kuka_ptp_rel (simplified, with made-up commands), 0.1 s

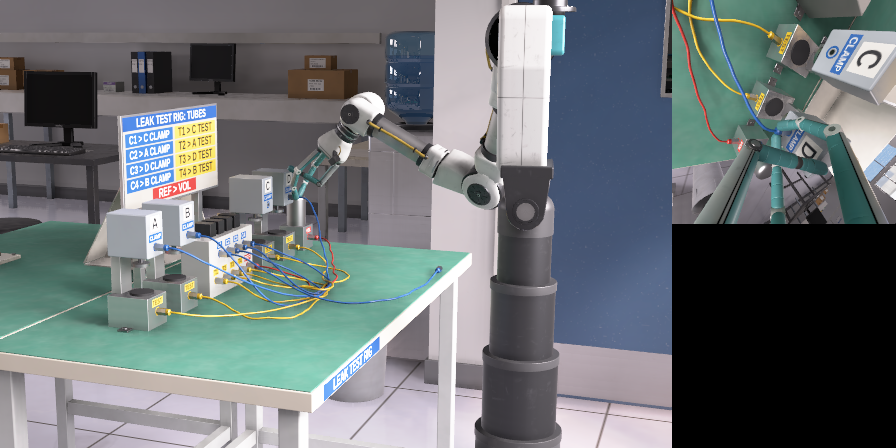R joints 7 32 19 104 28 -77 4, 580 -601 169, 64 -16 -75, 73 -18 66, 40, tips 0 53 154, 8 -10 195, -11 -7 196. Torso joints 467. Base. Camera -21 1854 562, 19 -96 -18, -98 -20 0

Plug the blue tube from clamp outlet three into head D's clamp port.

PTP_REL {A1 -0.49, A2 -0.07, A3 0.36, A4 0.45, A5 0.11, A6 -0.06, A7 -0.06}
